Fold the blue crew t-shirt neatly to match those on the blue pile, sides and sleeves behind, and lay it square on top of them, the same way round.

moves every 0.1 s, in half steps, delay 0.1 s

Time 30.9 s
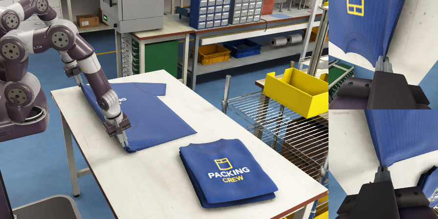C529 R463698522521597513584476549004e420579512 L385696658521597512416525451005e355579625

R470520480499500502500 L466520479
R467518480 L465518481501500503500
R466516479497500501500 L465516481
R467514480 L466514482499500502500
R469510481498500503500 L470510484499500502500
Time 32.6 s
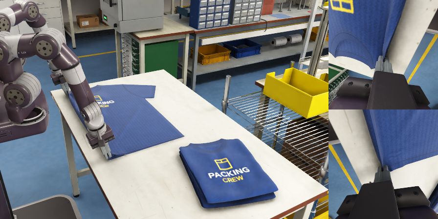C529 R449704514518598511584478549004e410584508 L370703650519598511415522451005e347583619

hold
hold
R498500499499500502526 L498498499500500500525e499502495
Le499502495
hold
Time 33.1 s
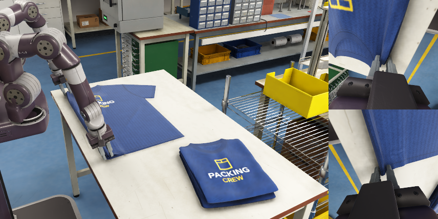C529 R449704514518598511585479549030e411584508 L370703650519598511415522451030e347584619

L500500500
R498498499 L498498499499500502500
R497496498499502502500 L497494498500500504500
R493492496497502505500 L493490496499500506500
R490488494495500509500 L490488494496500507500
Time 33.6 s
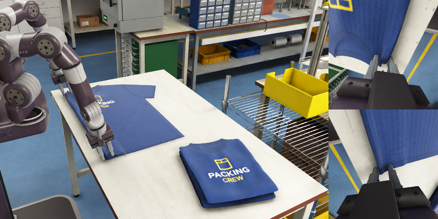C529 R449703513516598509585481549030e413582508 L369702650516598510415519451030e348581621

R485482491493500512500e519484500 L486482492494500510500e517470526
R481476489491500515500 L483476490491500515500
R480468486490500517500 L483470490490500517500
R482464491490500517500 L487466490488500516500
R488460493492500514500e537452508 L492462493492500514500e511464502
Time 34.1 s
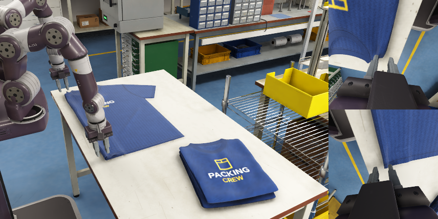C529 R444695511502600501587498550030e420572509 L366693647502600500413502450030e357569633

R491456495495500509500 L493458496
R497456498 L496450500
R509456505 L510454503
R520460514500500500530 L523462512500500500530
R530466520 L532468517
